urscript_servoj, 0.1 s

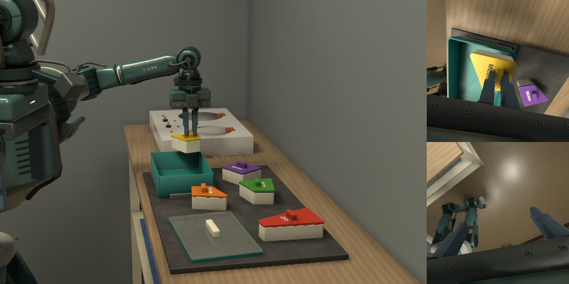R joints 21 132 -5 103 133 -98 6, 291 -442 334, 0 0 -100, 0 -100 0, 110. L joints 102 97 -88 92 -91 103 -76, 321 587 144, 1 0 -100, 94 33 1, 11. Torso joints 390. Base. Camera 643 -1170 603, -14 95 -26, 99 15 0
servoj([0.3597, 2.3118, -0.0913, 1.7958, 2.3277, -1.7104, 0.1051]) # right
rq_move(0) # right
servoj([1.7755, 1.6996, -1.5382, 1.6037, -1.5869, 1.7985, -1.3289]) # left
rq_move(229) # left
set_torso([0.390])
set_base([0.000, 0.000, 0.0000])

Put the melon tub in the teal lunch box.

servoj([1.7564, 1.7037, -1.5561, 1.6070, -1.5855, 1.7623, -1.3298]) # left
rq_move(255) # left
set_base([0.000, 0.000, 0.0002])
